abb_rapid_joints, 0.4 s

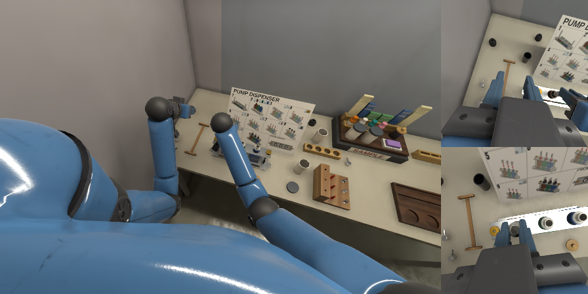R joints -43 28 86 -20 -91 38, 565 131 1010, 50 0 -86, 1 -100 0, 19. L joints 17 9 133 11 -97 -9, 543 313 1122, 71 2 -71, 4 -100 0, 38. Torso joints 742. Base. Head 18 58. Camera 96 21 1653, 50 16 -85, 31 -95 0
T_ROB_R: MoveAbsJ [-43.0,28.4,86.2,-20.1,-91.5,37.9], vmax, fine, tool0;
T_ROB_R: g_MoveTo 18.9;
T_ROB_L: MoveAbsJ [16.8,8.9,132.8,10.6,-97.5,-9.0], vmax, fine, tool0;
T_ROB_L: g_MoveTo 37.6;
Set_torso [742.2];
Set_base [0.0,0.0,0.0];
Set_head [17.8,58.3];

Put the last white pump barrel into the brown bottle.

T_ROB_R: MoveAbsJ [-42.9,26.6,81.8,-20.1,-85.6,40.0], vmax, fine, tool0;
T_ROB_R: g_MoveTo 13.0;
Set_base [0.1,0.1,0.0];
Set_head [17.7,58.2];
